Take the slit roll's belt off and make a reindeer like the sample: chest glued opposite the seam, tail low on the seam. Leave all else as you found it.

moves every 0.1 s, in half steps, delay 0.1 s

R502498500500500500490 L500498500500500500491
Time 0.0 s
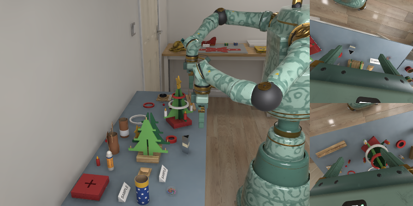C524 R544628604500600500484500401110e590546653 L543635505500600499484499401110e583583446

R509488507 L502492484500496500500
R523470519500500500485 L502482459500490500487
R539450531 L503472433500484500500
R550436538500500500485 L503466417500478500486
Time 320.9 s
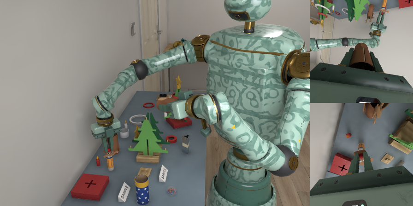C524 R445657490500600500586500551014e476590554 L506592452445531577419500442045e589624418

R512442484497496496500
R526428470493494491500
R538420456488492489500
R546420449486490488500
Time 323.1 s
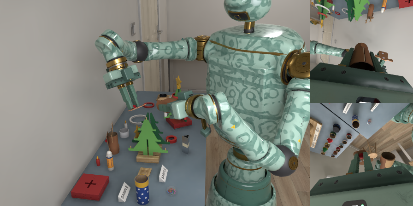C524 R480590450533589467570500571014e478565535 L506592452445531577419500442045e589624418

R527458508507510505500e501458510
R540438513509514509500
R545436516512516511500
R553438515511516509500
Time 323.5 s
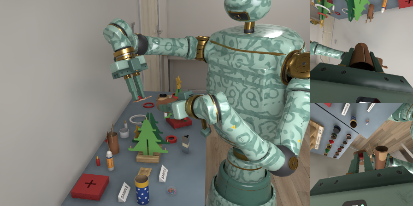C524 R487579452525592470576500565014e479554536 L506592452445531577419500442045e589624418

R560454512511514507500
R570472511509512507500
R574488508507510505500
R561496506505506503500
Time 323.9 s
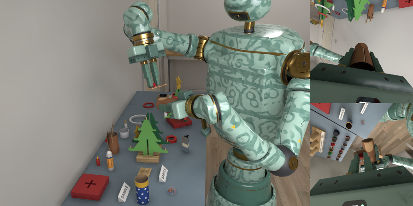C524 R501573454518595474582500557014e481545536 L506592452445531577419500442045e589624418

R541498504504504501500
R520498501
hold
hold
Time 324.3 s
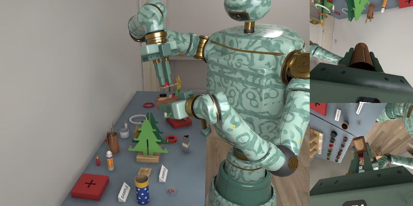C524 R507573455517596476583499555014e482543535 L506592452445531577419500442045e589624418

hold
hold
R516514482
R528528466
R526534466
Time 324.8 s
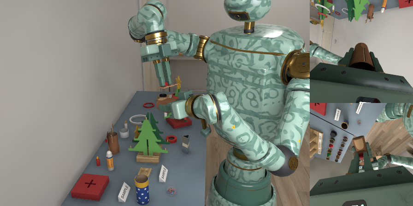C524 R508575452517596476583499556014e483544532 L506592453445531577419500442045e589624418

R517528479
R507516493
hold
hold
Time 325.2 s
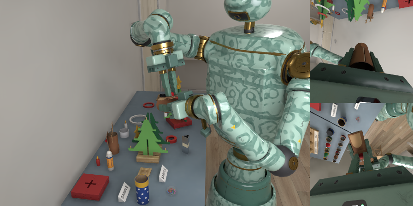C524 R511580448517596476583499556014e484546529 L506592452445531577419500442045e589624418

hold
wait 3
R502502500
R502506500
hold
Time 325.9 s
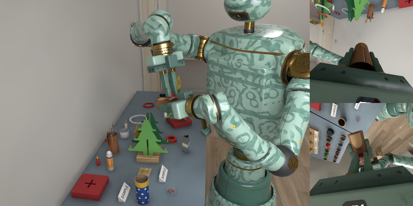C524 R511581448517596476583499556014e484547529 L506592452445531577419500442045e589624418

hold
R502498500
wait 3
R500500502500498502510
hold
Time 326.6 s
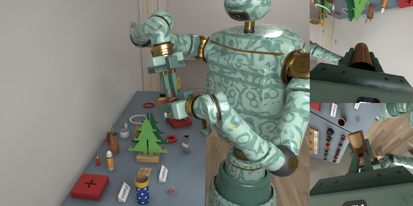C524 R511581448517596476583499556016e484547529 L506592452445531577419500442045e589624418

R502500500500500500500
hold
hold
R500498502
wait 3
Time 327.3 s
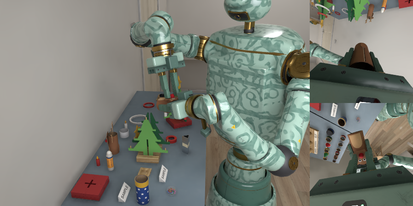C524 R511581448517596476583499556024e484547529 L506592452445531577419500442045e589624418

hold
R502502500
R502506500
R504508499
R502508498
hold
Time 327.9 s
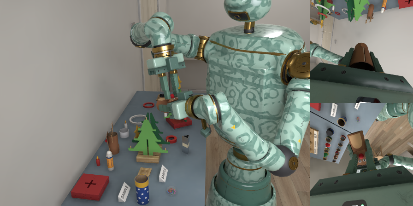C524 R512582448517596476583500556024e484547529 L506592452445531577419500442045e589624418

R502504500
hold
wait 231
R499480504
R492456513
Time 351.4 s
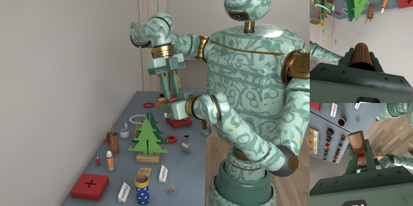C524 R512582448517596476583499556024e484547529 L506592452445531577419500442045e589624418

R482446533500506500500
R473452554502516500500
R464482576506526501500
R456510593508536501500
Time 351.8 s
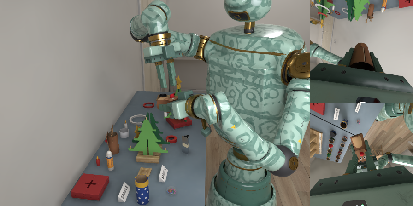C524 R508573454515596476586499552024e483542535 L506591452445531577419500442045e589624418

R453528599508540499500
R454530603508540499500 L500498502498500498500
R453530601508540501500 L497494506489500491500
R453530601508542501500 L494490513475502483500
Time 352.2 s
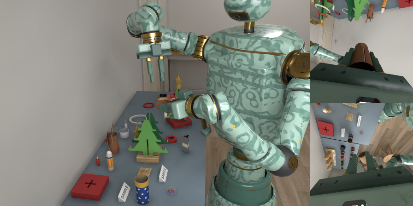C524 R499577474509597477596497527024e479541555 L506592452445531577419500442045e589623418

R454530603508542501500 L490484517464502475500
R454530603506540501500 L488480518457502470500
R454530603506540503500 L490478517455502468500e443384465
R454530603506542503500 L490478517453502468500e441378482
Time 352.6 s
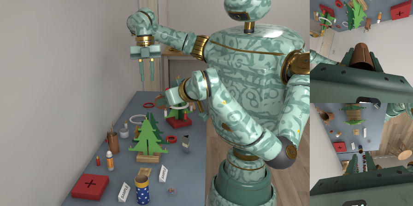C524 R489583495502598480600497497024e479544576 L504589455453557568418500443045e581608409

R452530604504542501500 L490478517453502468500e441372496
R455528599502540502500 L492476515455502470500
R465522580502532502500 L493480509464502477500
R477514552502522502500 L497486506476502485500
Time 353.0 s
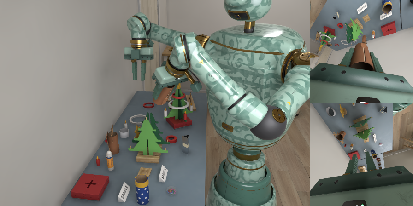C524 R478590518495598482594499465024e485552599 L502584459472586542417500444045e567577408

R489506524 L500492502489500493500
R497502506502504502500
hold
R502498500
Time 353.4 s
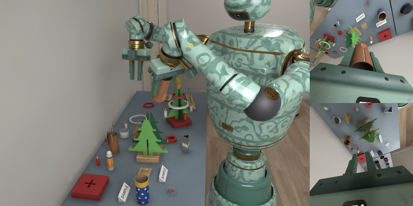C524 R476592523493598484591500459024e486554602 L501582459476591535417500444045e566572410

hold
hold
hold
B498498498
B494493496
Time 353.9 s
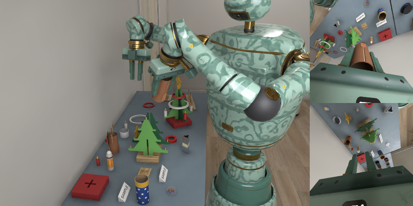C524 R476591523493598484591500459024e487553602 L501582460476590535417500444045e566572410

B489488493
B485483489
B481479486
B477475484
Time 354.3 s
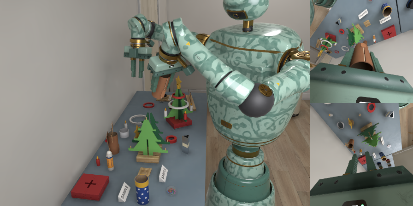C524 R477591533492598485590500456024e489553610 L500582469477590536416500446045e564573416

B474472482
B471469480
B469467478
B466464476
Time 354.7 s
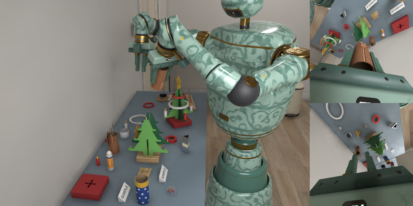C524 R480591556491598485587500452024e495553631 L500582491479590537413500451045e561573434

B466463476
B465463476
B466464476
B467465476
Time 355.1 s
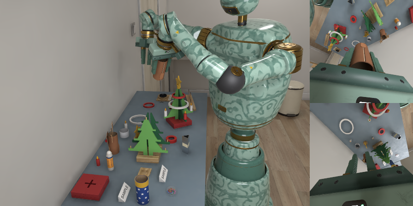C524 R486592589490598486583500445024e509554666 L501582523482591539409500458045e557572463

B469467478
B471469480
B474471482
B477475484
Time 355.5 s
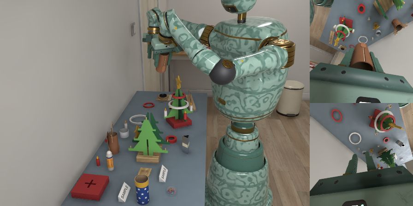C524 R493591614489598486580500440024e520554689 L504582547484591539407500464045e556572484

B480478486
B484483488
B489488492
B493493495
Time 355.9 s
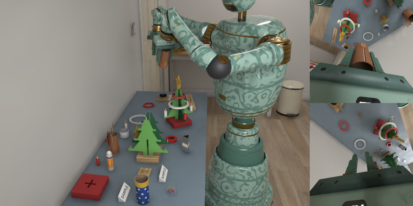C524 R498591628489598486578500437024e527554702 L506582561486591540406500467045e556572496

B497496498
B498496498
B496492496
B493486492
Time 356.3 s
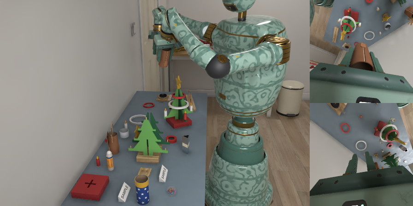C524 R498591630489598487577500437024e528554704 L506582562486590540405500467045e556572497

B489480489
B486475486
B484470484
B482466482
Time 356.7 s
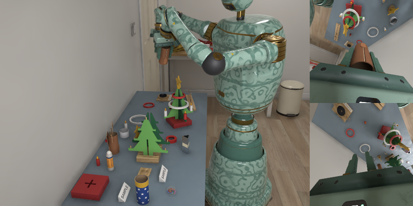C524 R501591644488598487575500434024e532553715 L506582577488590541404500471045e554573508

B480463480
B479461478
B478459478
B477458477
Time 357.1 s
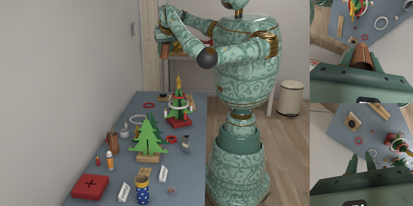C524 R506591669488598488571500430024e542553737 L508582601490591541403500477045e551573529

B476457477
B477458477
B477458477
B479461478
